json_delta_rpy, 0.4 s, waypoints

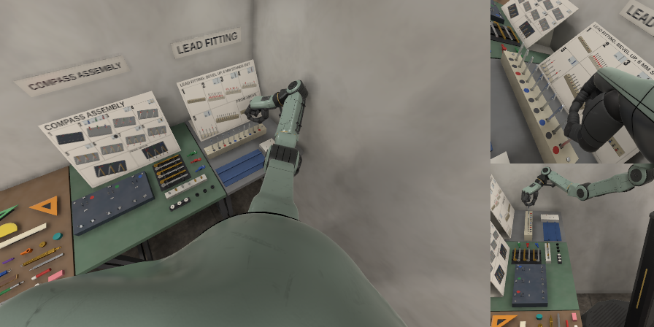R 769 146 904, 0 23 -97, 14 96 23, 0, tips 22 49 127, 25 62 128, 8 53 83, -13 49 74. Base. Head 14 56. Camera 96 16 1532, 54 14 -83, 25 -97 0

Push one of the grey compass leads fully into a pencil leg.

{"arm": {"position": {"x": 0.8, "y": 1.2, "z": -13.4}, "rotation": {"roll": -0.2, "pitch": 0.3, "yaw": 0.0}, "thumb": {"thumb_x": 2.3, "thumb_y": 12.1, "thumb_z": -5.0}, "index": {"index_x": 2.5, "index_y": -10.1, "index_z": -4.0}, "middle": {"middle_x": 0.0, "middle_y": 0.0, "middle_z": -1.0}, "ring": {"ring_x": 0.0, "ring_y": 0.0, "ring_z": -0.1}}, "base": {"forward": 0.3, "left": 0.0, "turn_left": 0.0}}
